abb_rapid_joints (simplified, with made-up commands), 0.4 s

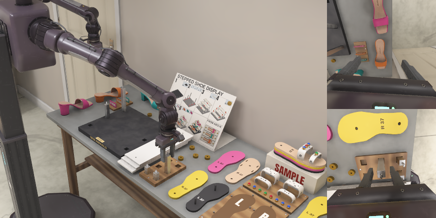R joints 70 62 -118 51 -46 19 -10, 422 -593 105, 0 0 -100, -99 -15 0, 44. L joints 105 48 -125 97 -65 7 137, 493 277 269, 0 0 -100, 0 100 0, 110. Torso joints 928. Base. Camera -384 -1735 1106, 50 73 -48, 83 -56 1
T_ROB_R: MoveAbsJ [69.9,62.0,-118.0,50.9,-46.5,18.8,-9.9], v10, fine, tool0;
T_ROB_R: g_MoveTo 44.3;
T_ROB_L: MoveAbsJ [104.5,48.3,-125.0,96.6,-64.6,6.6,136.9], v10, fine, tool0;
T_ROB_L: g_MoveTo 110.0;
Set_torso [928.5];
Set_base [0.0,0.0,0.0];

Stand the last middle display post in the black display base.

T_ROB_R: MoveAbsJ [66.2,59.7,-117.4,47.8,-43.5,19.7,-9.0], v50, fine, tool0;
T_ROB_L: MoveAbsJ [104.6,48.4,-125.0,96.7,-64.6,6.6,136.9], v10, fine, tool0;
Set_base [0.0,-0.1,0.0];
